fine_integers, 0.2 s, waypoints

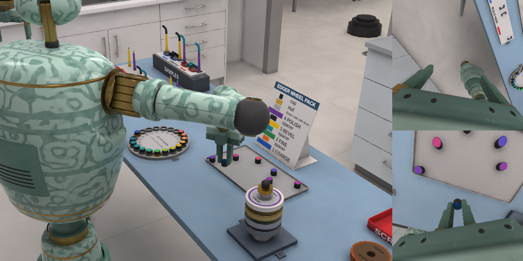R 307 -401 87, 0 0 -100, -2 -100 0, 19. L 394 483 336, 0 0 -100, 23 -97 0, 110. Base. Camera -941 -879 911, 80 37 -47, 42 -91 0
30739,-40081,8708,31398,-388,-65,1929,39403,48285,33645,-31196,-3639,20,11000,0,0,0

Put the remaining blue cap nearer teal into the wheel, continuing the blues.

32114,-34677,8687,31389,560,-70,37,39425,48314,33627,-31205,-3640,14,11000,2,9,2
